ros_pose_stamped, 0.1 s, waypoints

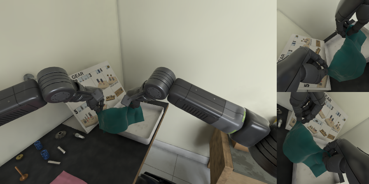R 591 101 177, 19 6 -98, 70 69 18, 0, tips 19 69 109, 20 77 125, 4 70 124, -13 72 122, -28 75 109. L 556 247 193, 18 5 -98, -98 13 -17, 0, tips 18 -45 122, 21 -59 127, 4 -46 121, -12 -48 122, -28 -50 109. Base. Head 9 20. Camera 165 16 502, 87 14 -48, 15 -99 -2
right_pose: {position: {x: 0.5911, y: 0.1007, z: 0.1772}, orientation: {x: 0.386, y: 0.917, z: 0.064, w: 0.076}}
right_gripper: {position: 0.0000}
right_thumb: {thumb_x: 0.0190, thumb_y: 0.0694, thumb_z: 0.1090}
right_index: {index_x: 0.0202, index_y: 0.0771, index_z: 0.1248}
right_middle: {middle_x: 0.0038, middle_y: 0.0699, middle_z: 0.1242}
right_ring: {ring_x: -0.0127, ring_y: 0.0724, ring_z: 0.1217}
right_little: {little_x: -0.0276, little_y: 0.0747, little_z: 0.1094}
left_pose: {position: {x: 0.5563, y: 0.2472, z: 0.1928}, orientation: {x: -0.659, y: 0.746, z: -0.041, w: 0.086}}
left_gripper: {position: 0.0000}
left_thumb: {thumb_x: 0.0177, thumb_y: -0.0454, thumb_z: 0.1223}
left_index: {index_x: 0.0215, index_y: -0.0587, index_z: 0.1266}
left_middle: {middle_x: 0.0039, middle_y: -0.0459, middle_z: 0.1213}
left_ring: {ring_x: -0.0123, ring_y: -0.0476, ring_z: 0.1217}
left_little: {little_x: -0.0275, little_y: -0.0501, little_z: 0.1094}
base: {forward: 0.0000, left: 0.0000, turn_left: 0.000}
head: {pan: 0.148, tilt: 0.351}

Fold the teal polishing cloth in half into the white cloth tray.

right_pose: {position: {x: 0.5993, y: 0.0986, z: 0.1775}, orientation: {x: 0.402, y: 0.909, z: 0.065, w: 0.082}}
right_gripper: {position: 0.0004}
right_thumb: {thumb_x: 0.0200, thumb_y: 0.0758, thumb_z: 0.1058}
right_index: {index_x: 0.0200, index_y: 0.0537, index_z: 0.1189}
right_middle: {middle_x: 0.0041, middle_y: 0.0631, middle_z: 0.1219}
right_ring: {ring_x: -0.0127, ring_y: 0.0733, ring_z: 0.1217}
right_little: {little_x: -0.0275, little_y: 0.0746, little_z: 0.1094}
left_pose: {position: {x: 0.5702, y: 0.2452, z: 0.1926}, orientation: {x: -0.641, y: 0.760, z: -0.049, w: 0.093}}
left_thumb: {thumb_x: 0.0218, thumb_y: -0.0810, thumb_z: 0.0979}
left_index: {index_x: 0.0191, index_y: -0.0297, index_z: 0.1128}
left_middle: {middle_x: 0.0052, middle_y: -0.0424, middle_z: 0.1186}
left_ring: {ring_x: -0.0123, ring_y: -0.0475, ring_z: 0.1217}
left_little: {little_x: -0.0271, little_y: -0.0508, little_z: 0.1094}
base: {forward: 0.0001, left: -0.0001, turn_left: 0.000}
